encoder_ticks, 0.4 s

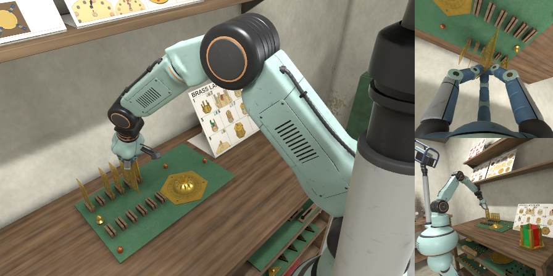R joints -15 32 91 -20 30 -55, 629 128 1026, 42 -4 -91, 10 100 0, 0, tips 0 -9 146, 6 4 146, -5 4 146. Torso joints 312. Base. Camera -61 406 1587, 61 -55 -57, -69 -72 -5
1880,2416,3081,1826,2386,1425,0,0,-9,146,6,4,146,-5,4,146,312,0,0,2048

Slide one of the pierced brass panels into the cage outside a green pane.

1983,2345,3178,1870,2354,1334,22,0,13,133,-18,-11,126,20,-12,125,312,0,0,2048
